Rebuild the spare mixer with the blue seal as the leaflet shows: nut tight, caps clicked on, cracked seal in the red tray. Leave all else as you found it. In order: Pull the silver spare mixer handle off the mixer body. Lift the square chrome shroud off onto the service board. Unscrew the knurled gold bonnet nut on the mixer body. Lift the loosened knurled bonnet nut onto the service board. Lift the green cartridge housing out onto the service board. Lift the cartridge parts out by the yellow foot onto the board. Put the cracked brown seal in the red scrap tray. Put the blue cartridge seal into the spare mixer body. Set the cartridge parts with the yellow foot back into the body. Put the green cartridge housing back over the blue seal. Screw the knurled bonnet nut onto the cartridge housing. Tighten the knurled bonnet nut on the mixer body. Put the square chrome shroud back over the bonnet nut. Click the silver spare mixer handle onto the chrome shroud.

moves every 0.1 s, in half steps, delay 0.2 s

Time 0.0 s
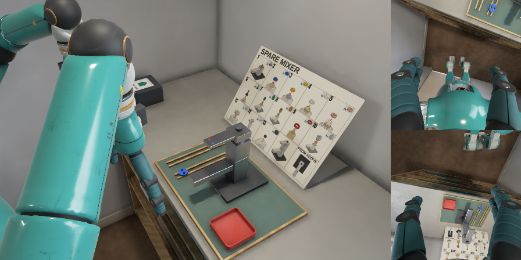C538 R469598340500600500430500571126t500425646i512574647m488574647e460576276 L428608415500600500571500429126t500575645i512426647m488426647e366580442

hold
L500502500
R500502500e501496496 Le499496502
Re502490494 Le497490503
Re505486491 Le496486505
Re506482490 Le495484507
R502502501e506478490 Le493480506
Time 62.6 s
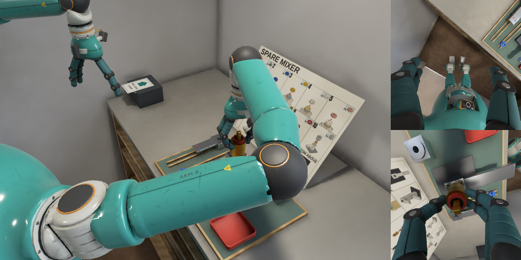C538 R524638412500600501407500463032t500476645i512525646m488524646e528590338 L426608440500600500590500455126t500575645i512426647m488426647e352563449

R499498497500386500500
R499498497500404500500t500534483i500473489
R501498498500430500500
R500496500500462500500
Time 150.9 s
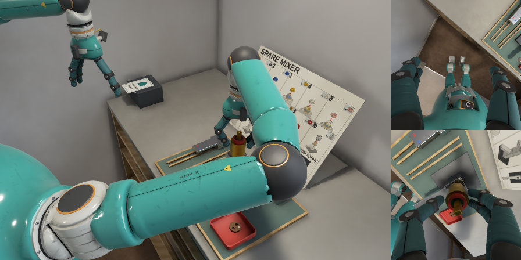C538 R523638412500600499599500517044t500469645i512530646m488530647e529590338 L426608440500600500590500455126t500575645i512426647m488426647e353563449

R501500498500386500500
R500500500500386500500
R503502499500386500500
R502500501500386500500
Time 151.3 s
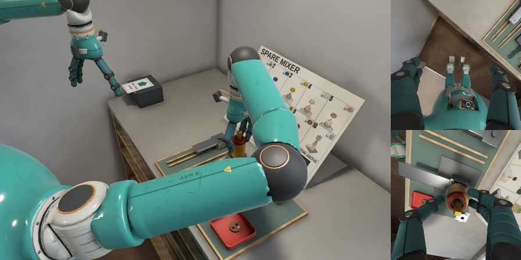C538 R524638412500600500551500586045t500469645i512530646m488530647e529591338 L426608440500600500590500455126t500575645i512426647m488426647e353563449

R502500501500386500500e500500500
R500500500500386500500
R500498500500386500500
R502500501500386500500
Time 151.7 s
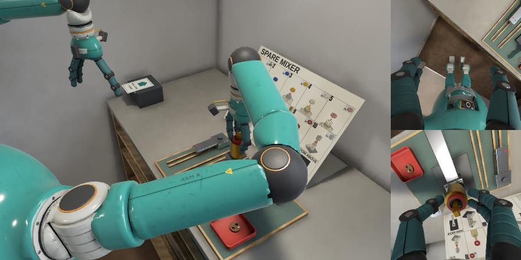C538 R524638412500600500469500595045t500469645i512530646m488530647e529592338 L426608440500600500590500455126t500575645i512426647m488426647e353563449

R502500501500386500500
R500500500500386500500e499498502
R499500502500386500500
R499500502500386500500
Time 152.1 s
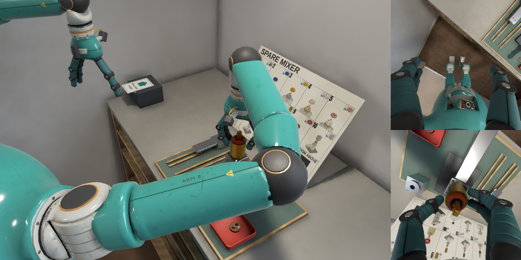C538 R524638412500600500408500538045t500469645i512530646m488530647e529593338 L426608440500600500590500455126t500575645i512426647m488426647e353563449

R500502500500386500500
R502500501500386500500e500500500
R499500502500386500500
R497498501500388500500t500503501i500497501m500496500
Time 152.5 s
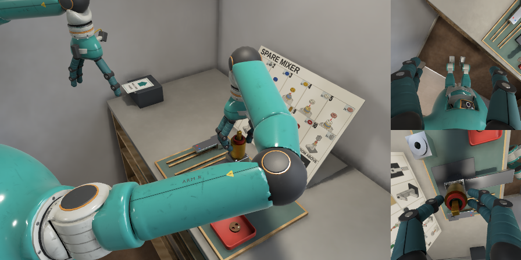C538 R524638412500600500411500455045t500469645i512530646m488530647e529594338 L426608440500600500590500455126t500575645i512426647m488426647e353563449

R500500500500400500500t500504501i500496501m500495500
R500500500500416500500t500504500i500495500m500495500
R500500500500440500500t500505500i500494500m500495500
R500500500500464500500t500501500i500494500m500495500
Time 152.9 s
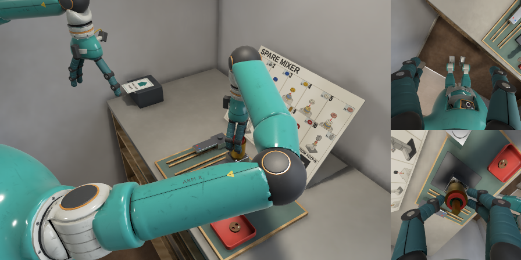C538 R524638412500600500469500405039t500471646i512528647m488527647e529594339 L426608440500600500590500455126t500575645i512426647m488426647e353563449

R500500500500482500500t500507498i500495499m500495499
Rt500521493i500485495m500485495
Rt500533485i500475490m500476490
Rt500535483i500473489m500473489
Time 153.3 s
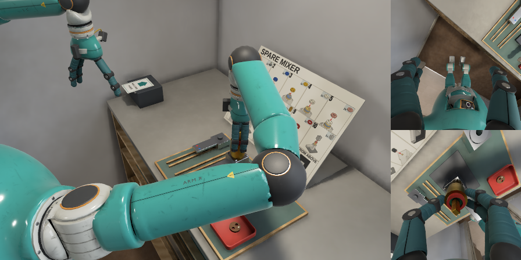C538 R524638412500600500493500400035t500473646i512525647m488524647e530595339 L426608440500600500590500455126t500575645i512426647m488426647e353563449

R500500500500506500500t500535483i500472489m500472489
R500498500500530500500e499494497
R502498501500558500500
R503500499501586498500m500473489
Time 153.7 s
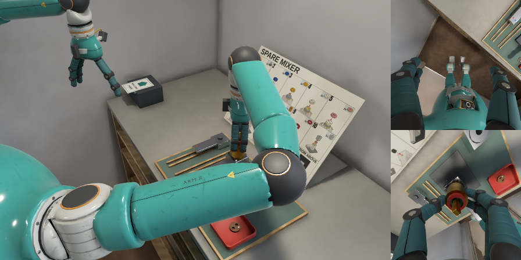C538 R524638412500600499488499401032t500475645i512524647m488523646e530595339 L426608440500600500590500455126t500575645i512426647m488426647e353563449

R503500499501606498500
R501500498500614500500e498490493
R501500498500616500500
R501498498500614500500
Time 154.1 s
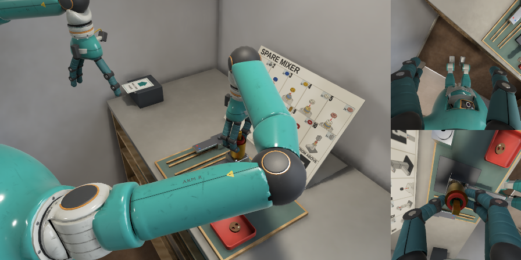C538 R524638412500600500429500430032t500475645i512524647m488523646e529595339 L426608440500600500590500455126t500575645i512426647m488426647e353563449

R501500498500614500500
R500500496500616500500
R499498497500616500500e499494497
R499500497500616500500
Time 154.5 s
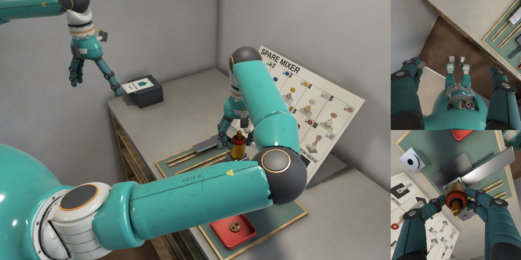C538 R524638412500600500400500509032t500475645i512524647m488523646e529593339 L426608440500600500590500455126t500575645i512426647m488426647e353563449

R497500497500616500500
R497498497498616499500e498492499
R496500499498614499500
R496500499500614500500
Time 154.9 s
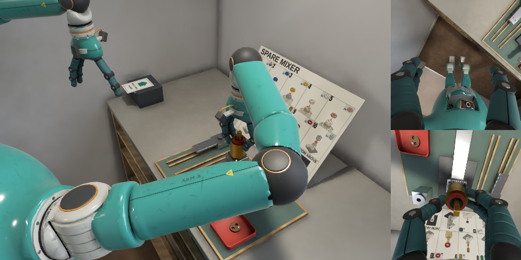C538 R524638412500600500443500582032t500475645i512524647m488523646e529593338 L426608440500600500590500455126t500575645i512426647m488426647e353563449

R496498499500616500500
R496500500500616500500
R496500500500614500500e497490501
R496498500499616502500
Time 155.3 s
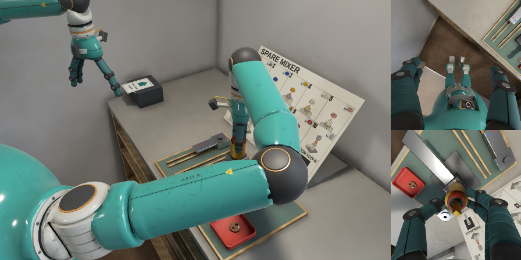C538 R524638412500600500526500597032t500475645i512524647m488523646e529592338 L426608440500600500590500455126t500575645i512426647m488426647e353563449

R497498501499616502500
R497500503500614500500
R497500503500614500500
R499498504500616500500e497492501
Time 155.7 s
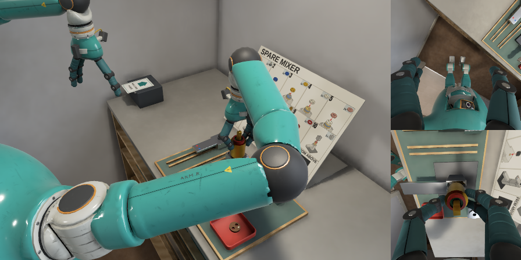C538 R524639412500600500590500543032t500475645i512524647m488523646e529591337 L426608440500600500590500455126t500575645i512426647m488426647e353563449

R499500504500616500500
R499500504500616500500
R501498503500612500500
R501498503500602500500
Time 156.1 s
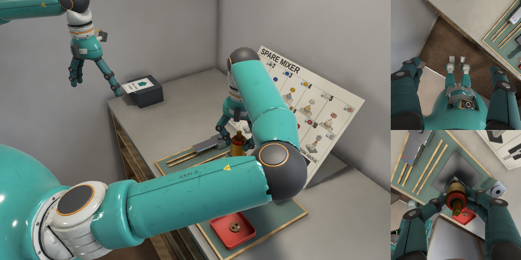C538 R524639412501600500591499459032t500475645i512524647m488523646e528590338 L426608440500600500590500455126t500575645i512426647m488426647e353563449

R501500503502584501500t500527489i500478492m500479493
R501500503502554501500t500509497i500492498m500493498
R501498503500528500500t500499500i500501500m500501500
Rt500498500i500502500m500502500
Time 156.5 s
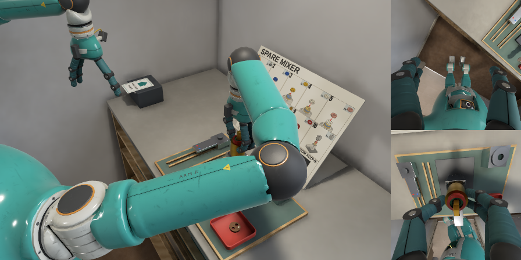C538 R524639412500600500544500410032t500475645i512524647m488524646e528590338 L426608440500600500590500455126t500575645i512426647m488426647e353563449

R500500500t500497500i500503500m500502500e499494497
R500500500t500496500i500503500m500503500e499494497
Ri500503500e499496497
Rt500499500
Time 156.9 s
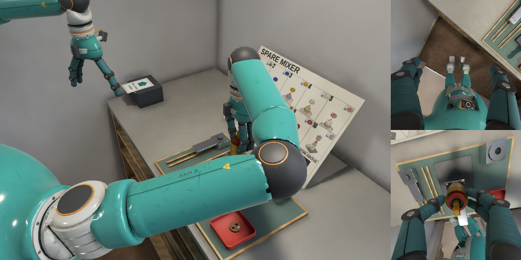C538 R524638412500600500537500407039t500471645i512528647m488527647e528589338 L426608440500600500590500455126t500575645i512426647m488426647e353563449

Rm500502500
R500500500500496500500t500499500
R500500500500472500500
R500500500500442500500
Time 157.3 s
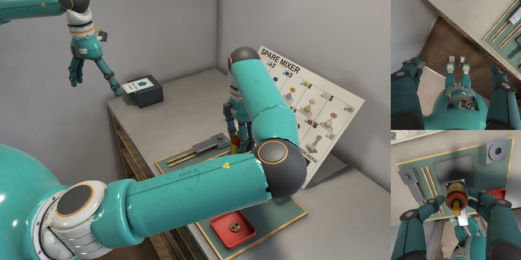C538 R524638412500600500538500407043t500469645i512530647m488529647e528589338 L426608440500600500590500455126t500575645i512426647m488426647e353563449

R498500499500414500500
R498500499500396500500
R501500498500390500500
R501500498500386500500e501502498
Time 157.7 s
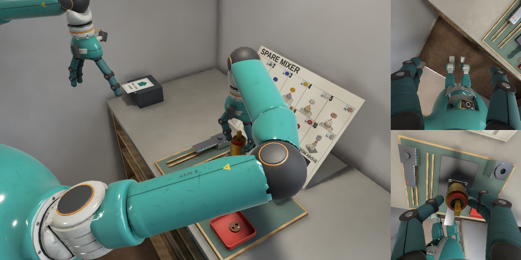C538 R524638412500600500577500437045t500469645i512530647m488530647e528590338 L426608440500600500590500455126t500575645i512426647m488426647e353563449

R501500498500386500500
R500500500500386500500
R500502500500386500500e500500500
R500500500500386500500
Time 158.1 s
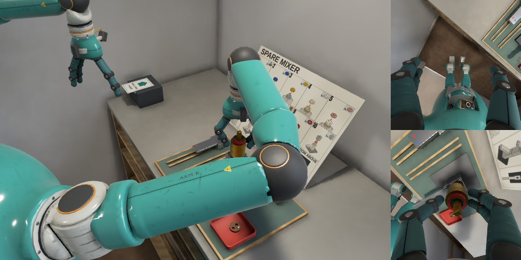C538 R524638412500600500599500517045t500469645i512530647m488530647e529590338 L426608440500600500590500455126t500575645i512426647m488426647e353563449

R501498498500386500500
R501500498500386500500
R502500501500386500500
R502502501500384500500e499498502
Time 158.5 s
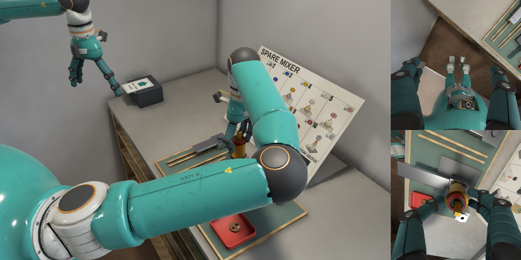C538 R524638412500600500552500585045t500469645i512530647m488530647e529591338 L426608440500600500590500455126t500575645i512426647m488426647e353563449

R500500500500386500500
R500498500500386500500
R503500499498386499500
R502500501500386500500
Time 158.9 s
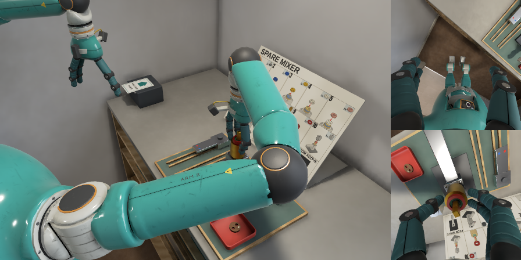C538 R524638412500600500469500595045t500469645i512530647m488530647e529592338 L426608440500600500590500455126t500575645i512426647m488426647e353563449

R499500502500386500500e500500500
R500500500500386500500
R500500500500386500500
R500502500500386500500
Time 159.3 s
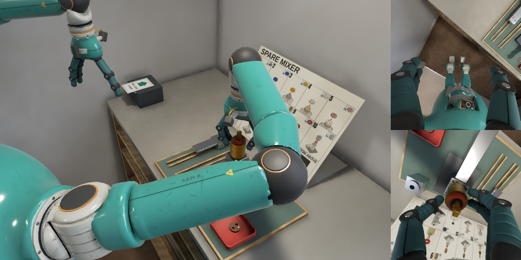C538 R524638412500600500408500538045t500469645i512530647m488530647e529593338 L426608440500600500590500455126t500575645i512426647m488426647e353563449

R499500502500386500500e499498502
R499500502500386500500
R499498502500386500500
R500500500500388500500t500503501i500495500m500496500
